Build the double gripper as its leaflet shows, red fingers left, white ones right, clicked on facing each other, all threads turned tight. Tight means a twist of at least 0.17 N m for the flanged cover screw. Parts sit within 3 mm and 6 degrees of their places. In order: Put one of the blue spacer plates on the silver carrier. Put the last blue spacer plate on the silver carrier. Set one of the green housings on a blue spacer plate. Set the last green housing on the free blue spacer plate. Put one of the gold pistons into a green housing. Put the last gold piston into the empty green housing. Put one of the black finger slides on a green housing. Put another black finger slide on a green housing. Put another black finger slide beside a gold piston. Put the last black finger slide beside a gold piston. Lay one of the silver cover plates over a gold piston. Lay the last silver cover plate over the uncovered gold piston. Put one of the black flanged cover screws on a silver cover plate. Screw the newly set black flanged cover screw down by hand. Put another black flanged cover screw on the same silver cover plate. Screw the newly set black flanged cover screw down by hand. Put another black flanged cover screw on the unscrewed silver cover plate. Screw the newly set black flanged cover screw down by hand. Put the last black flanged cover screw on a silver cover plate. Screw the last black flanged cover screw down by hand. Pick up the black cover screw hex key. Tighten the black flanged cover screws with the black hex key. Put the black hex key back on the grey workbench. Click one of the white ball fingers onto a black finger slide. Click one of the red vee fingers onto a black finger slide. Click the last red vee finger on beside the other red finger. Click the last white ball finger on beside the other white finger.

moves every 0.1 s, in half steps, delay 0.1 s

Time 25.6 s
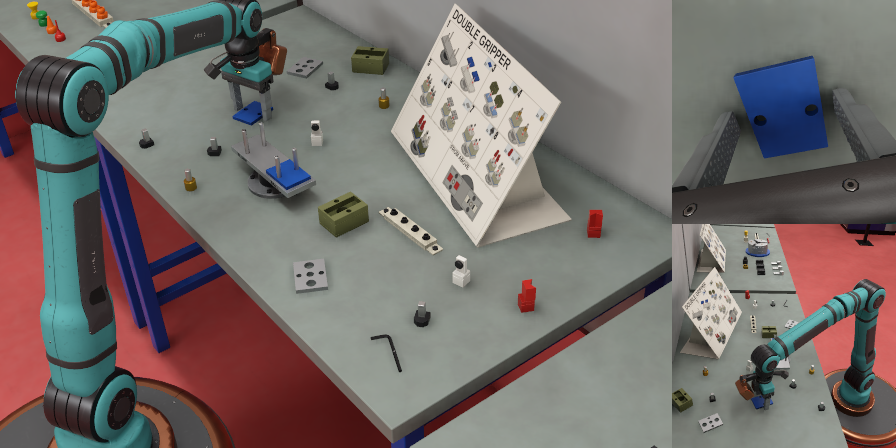C539 R429781706500600500420500561076

R499498498500498500460
R499498498500500500460
R500498497500500500490
R500498497500500500490
R500498497500500500490
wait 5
R500480497
R499460496500498500500
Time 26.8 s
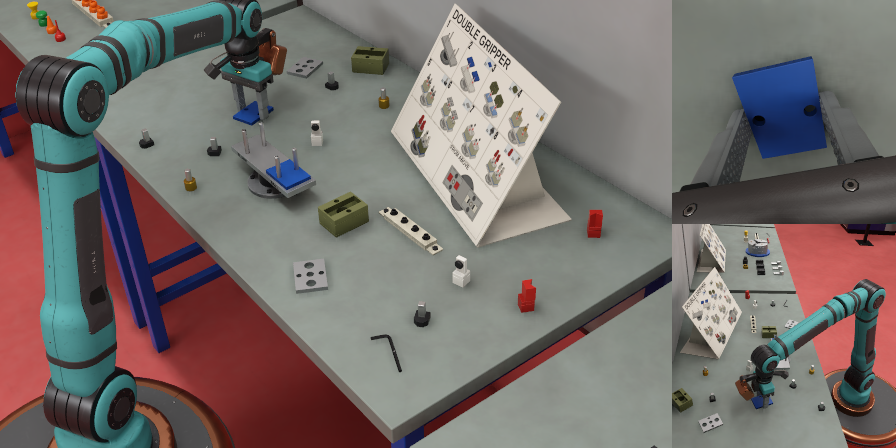C539 R429781706500600499420500560056

R501434484502486499500
R502414466502470499500
R508406433500446500500
R512402399500426500500
R515412372500412500500
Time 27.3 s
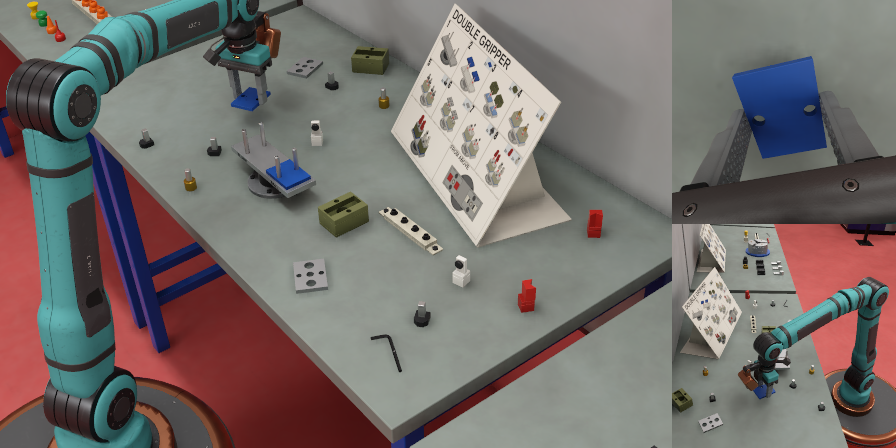C539 R430767701501600500410501544056

R516420358500406500500
R518432350498404501500
R519440348498404500500
R519454344498406500500
R517466349500410500500
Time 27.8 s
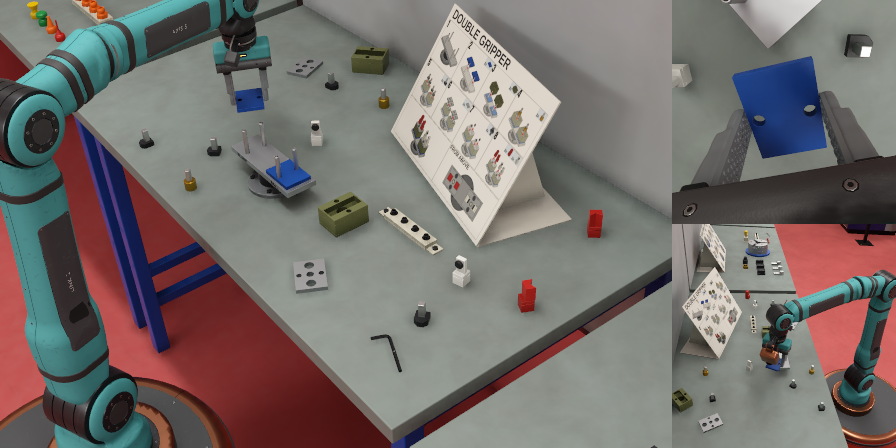C539 R433753672500600500402500481056

R513490375498430499500
R509508409498452499500
R506516451
R502512478
R500502493500496500500
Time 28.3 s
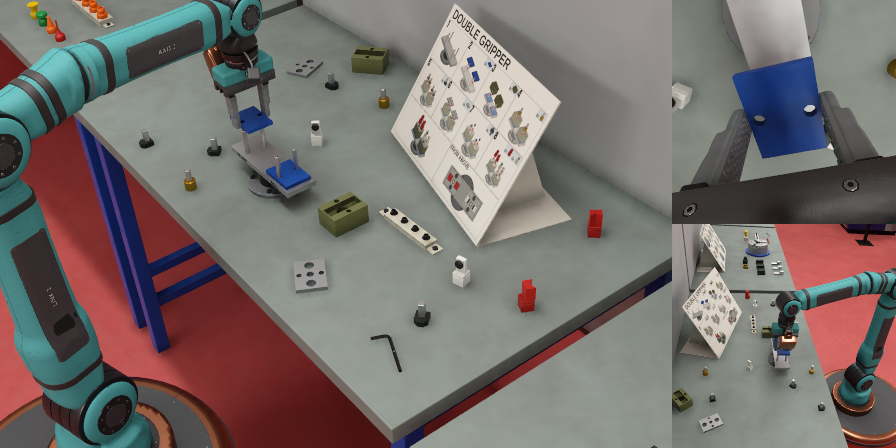C539 R436752652500600500417500444056

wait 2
R499498497
hold
R498502499
R498506499
R497512501
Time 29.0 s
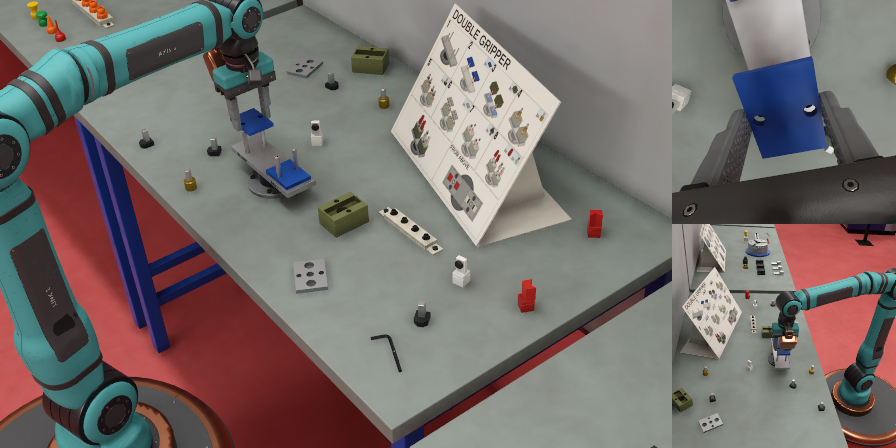C539 R436753652500600500418500443056

R498514499
R498512499
hold
R499504497
hold
